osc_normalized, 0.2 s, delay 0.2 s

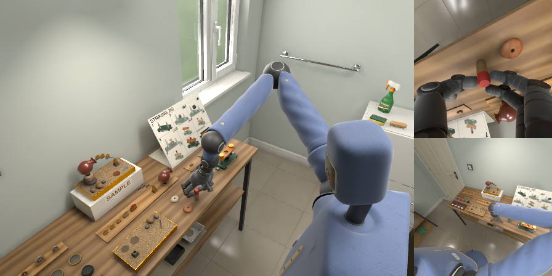R 664 -202 45, 34 -4 -94, 48 87 14, 16, tips 0 -20 158, 15 21 160, -15 16 159. Base. Camera 120 515 995, 45 -68 -58, -83 -55 0

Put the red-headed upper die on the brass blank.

[-0.001, -0.004, 0.026, 0.000, 0.000, 0.000, 1.00, 0.000, 0.019, -0.003, 0.000, -0.015, -0.002, 0.000, -0.014, 0.002, 0.000, 0.000, 0.000]
